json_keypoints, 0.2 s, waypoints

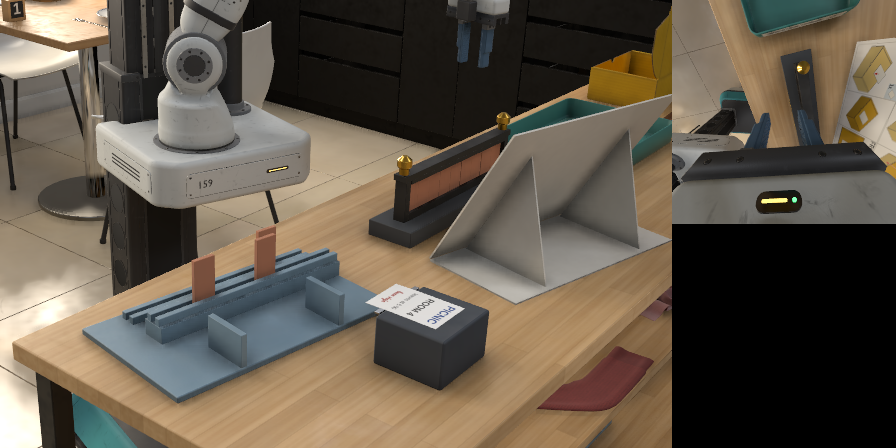R 323 453 260, 0 -1 -100, 99 16 0, 39. Base. Camera 1706 -864 732, -74 54 -40, 58 82 4
{"arm": {"points": [322.5, 454.1, 379.6, 293.6, 448.5, 259.5, 352.3, 458.0, 259.7]}, "base": [0.0, 0.0, 0.000]}

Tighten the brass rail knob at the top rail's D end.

{"done": true}
